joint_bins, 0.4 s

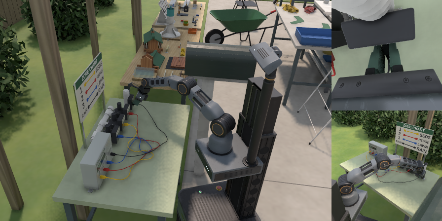R joints 55 54 59 21 45 -44, 482 -526 893, 43 -18 -88, -39 -92 0, 13. Torso joints 439. Base. Camera 753 1290 2061, -22 -80 -56, -97 25 2

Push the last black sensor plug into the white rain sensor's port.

128 128 128 128 128 128 75 128 128 128 128
